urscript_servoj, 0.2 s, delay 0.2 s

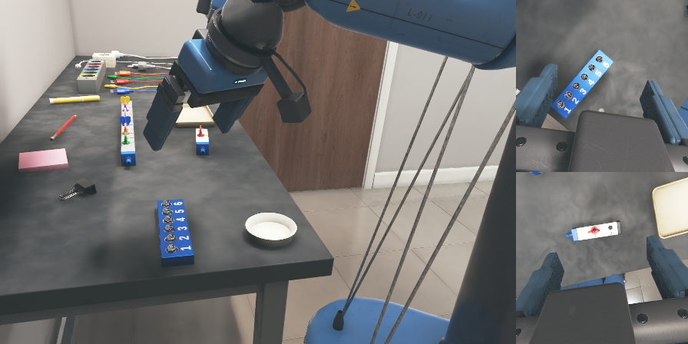R joints 0 0 112 1 -96 -4, 485 -214 915, 27 2 -96, 7 -100 0, 94. L joints 2 -3 104 29 -78 -52, 502 127 888, 38 -46 -81, -77 -64 0, 94. Torso joints 745. Camera 478 622 1049, -11 -91 -40, -99 10 6
servoj([0.0061, -0.0022, 1.9537, 0.0174, -1.6778, -0.0698]) # right
rq_move(0) # right
servoj([0.0383, -0.0493, 1.8087, 0.5006, -1.3682, -0.9157]) # left
rq_move(0) # left
set_torso([0.745])

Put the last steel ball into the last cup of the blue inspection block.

halt
